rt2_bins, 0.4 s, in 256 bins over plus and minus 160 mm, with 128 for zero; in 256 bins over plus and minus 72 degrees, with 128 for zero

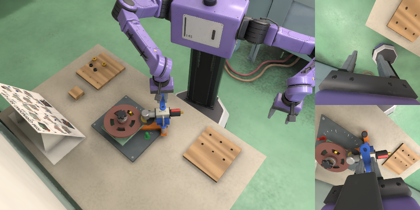R 526 -28 1041, -1 -1 -100, -47 88 0, 21. L 401 451 1021, 0 0 -100, 1 -100 0, 59. Base. Camera 1121 276 1965, -50 -28 -82, -43 90 -4

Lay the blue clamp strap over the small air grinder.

0 128 128 128 128 128 128 255 128 128 128 128 128 128 94 128 128 128
